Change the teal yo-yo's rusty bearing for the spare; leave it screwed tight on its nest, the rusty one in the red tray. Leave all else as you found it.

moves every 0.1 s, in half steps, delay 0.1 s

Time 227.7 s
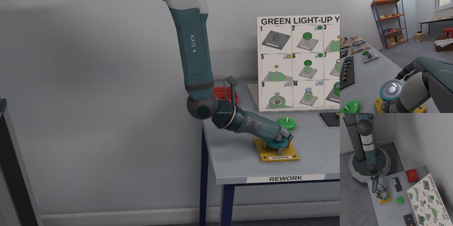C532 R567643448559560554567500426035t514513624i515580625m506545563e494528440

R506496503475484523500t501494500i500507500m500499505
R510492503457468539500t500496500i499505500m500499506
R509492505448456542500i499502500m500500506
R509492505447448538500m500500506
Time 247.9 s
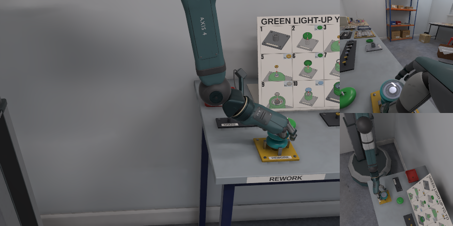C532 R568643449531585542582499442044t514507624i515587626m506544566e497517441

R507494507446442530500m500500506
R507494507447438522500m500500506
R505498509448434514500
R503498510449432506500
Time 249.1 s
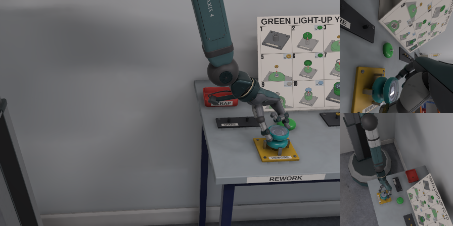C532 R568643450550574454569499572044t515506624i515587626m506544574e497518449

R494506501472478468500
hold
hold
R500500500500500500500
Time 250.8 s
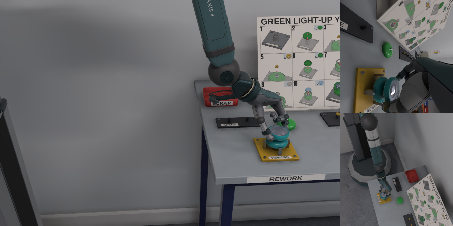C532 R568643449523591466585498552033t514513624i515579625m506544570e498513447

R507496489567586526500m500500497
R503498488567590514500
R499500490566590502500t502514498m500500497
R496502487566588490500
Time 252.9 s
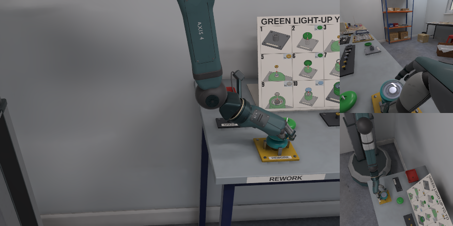C532 R568643448537582545579499438043t515507624i515586626m506544566e497517441

R507494507446442530500m500500506
R507494507447438522500m500499505
R505496509450434514500m500499504
R503498510451432508500
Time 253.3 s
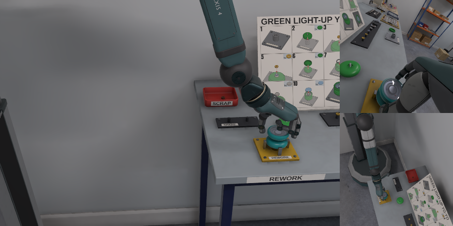C532 R568642448504599516598499479044t515506624i515587626m506544573e498512443

R499500510450430500500
R497500510451430492500
R495502509449432486500
R493504509450434480500
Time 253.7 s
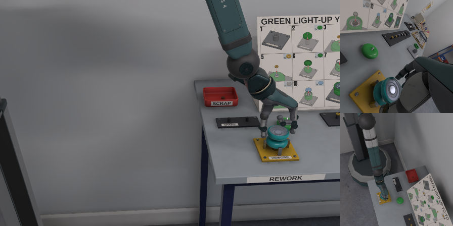C532 R568642449505599484597499525044t515506624i515587626m506543574e498512445

R491506507449440472500
R489506505448446461500
R490508503449452453500
R490510503454460452500
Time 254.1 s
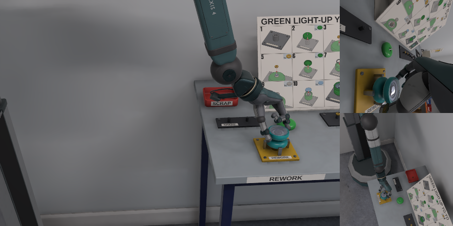C532 R568643450544578455572499569044t515506624i515587626m506543574e497518449

R494506501472478468500
R496502500489494489500
hold
R500500500500500500500
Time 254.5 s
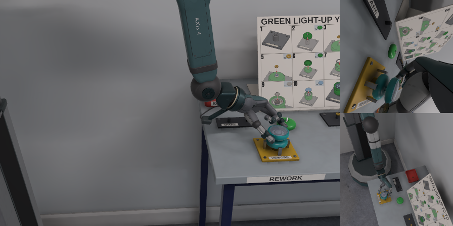C532 R567643450564559451561500579044t515506624i515587626m506543574e495524449

Rt500504500i500496500
R502498500502502502500
R502498500503502504500t500504500i500496500
R500498500503502504500t500504500i500496500
R500500500503502504500t500504500i500495500
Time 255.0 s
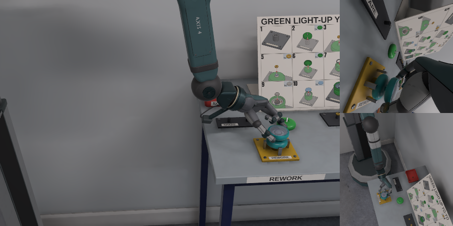C532 R568643450562561451562500579038t515510624i515583626m506543574e495523449

R500500498503502504500i500495500
R500500498503502504500t501500500i500499500
R500500500503502504500t501505500i501495500m500500499
R502498498507506507500t501510499i501489499m500500497
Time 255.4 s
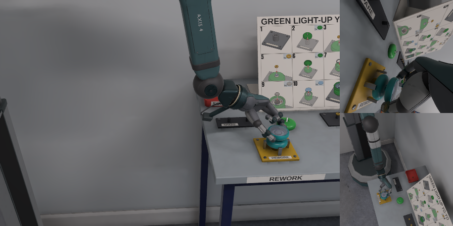C532 R568643450559564451563500577036t515511624i515581626m506543574e496521449

R506494497531524528500t501513499i502487498
R513492496554548549500i501487498m500500497
R513492492566566551500t501514498i501486498m500500497
R511492491568578541500m500500497
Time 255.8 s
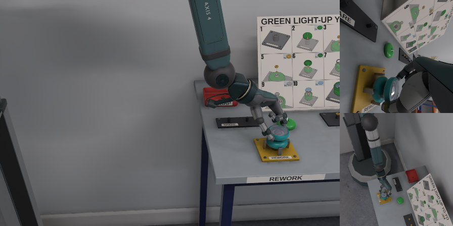C532 R568643449529588462581498559033t514513624i516579625m506543571e498513447

R507496489567586526500t502514498m500500497
R503498488567590514500
R499500490566590502500m500500497
R497502490566588490500
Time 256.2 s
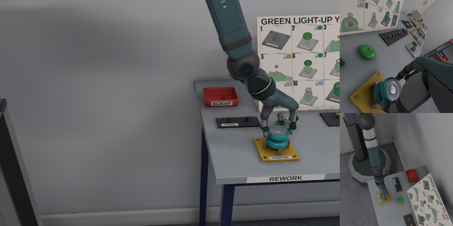C532 R568642449501600504600499496033t514513624i515579625m506544567e498512443

R493504489567582478500m500500497
R489506491569576466500
R489510493571566450500
R489512493567552444500t504513499m500501499
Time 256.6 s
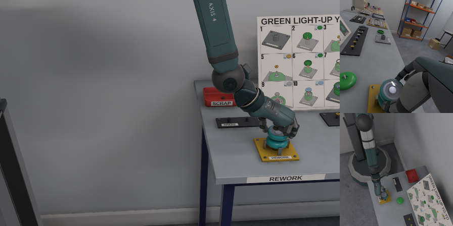C532 R568643448534583544580499440033t514513624i515579625m506544564e496520440

R491506495543530461500
hold
R500500500
hold
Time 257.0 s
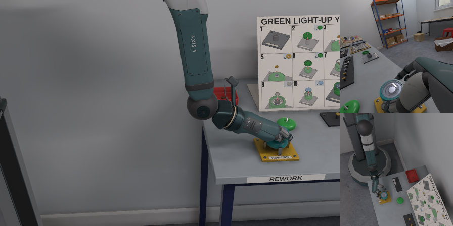C532 R567643448559560554567500426033t515513624i515579625m506544563e494529440

Rt502510499i501490499
Rt500503500i500496500
R500500500500500502500t500499500i500501500
R502498500498498504500t500497500i500503500
R502498500493496507500t500495500i500505500
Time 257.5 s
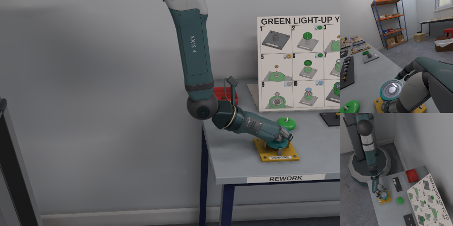C532 R568643448559560554567500426035t515512624i515580625m506544563e494529440

R506496503475484523500t501494500i500507500m500499505
R508494503457468539500t501496500i500505500m500500506
R509492505446456542500m500500506
R509492505447448538500m500500506
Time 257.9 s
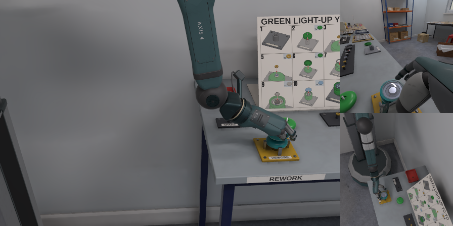C532 R568643448536582545579499438044t515506624i515587625m506544568e497517441

R509492507448442530500
R507494507449438522500t500501500m500500503
R503498508448434514500m500500502
R503498510449430506500
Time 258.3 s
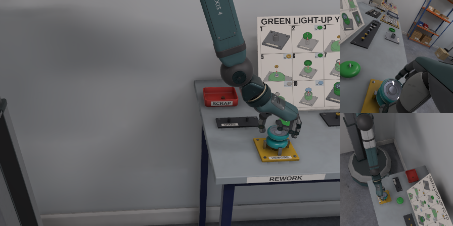C532 R568642448504599516598500479044t516506624i515587625m506544573e498512443

R501500510450430500500
R499500510450432494500
R495502509451432486500
R491504509450434478500
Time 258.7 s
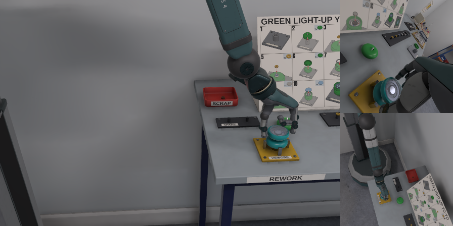C532 R569642449507598480595500531044t516507624i515587625m506544574e498512446

R491504507449440470500
R489506505448446463500
R490508503449452455500
R490510503454462452500
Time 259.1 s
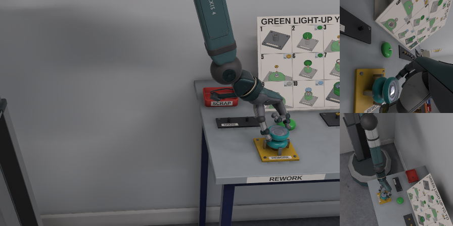C532 R568643450538582457575499566044t515507624i515587625m506544574e497515448

R492506501470478468500
hold
hold
hold
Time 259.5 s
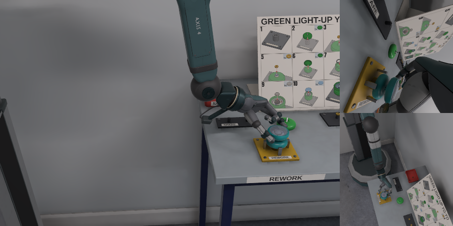C532 R567643450563560451561500579044t515507624i515587625m506544574e495523449

hold
R502500500502500502500t500505500i500495500
R502500500504502502500
R500498500504502502500t500505500i500495500
R500498500503502504500t500504500i500495500
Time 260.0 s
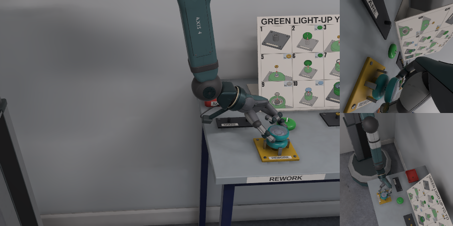C532 R568643450562561451562500578038t516510624i515583625m506544574e495523449

R500500500503502504500i500495500
R500500500503502504500t500498500i500499500
R500500500503502504500t500504500i500496500m500500499
R502498498507506509500t500510499i501491499m500500497
